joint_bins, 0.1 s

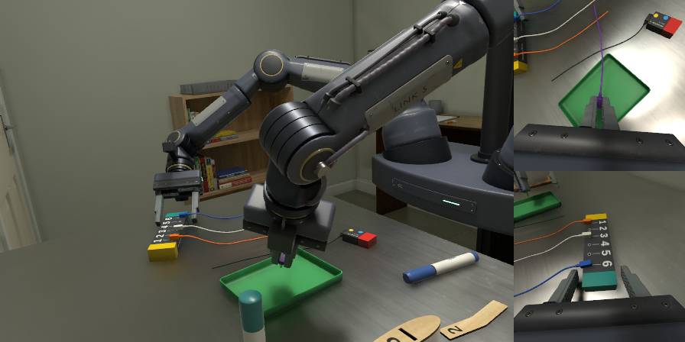R joints 25 67 5 50 36 62 68, 675 -249 18, 31 75 -58, 92 -38 0, 70. L joints 5 58 8 64 3 64 46, 589 103 57, -11 -49 -86, -74 62 -26, 8. Torso joints 538. Camera 810 555 329, -38 -89 -27, -91 41 -9

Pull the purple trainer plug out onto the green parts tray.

125 126 125 129 126 127 131 162 128 128 128 128 128 127 128 0 128
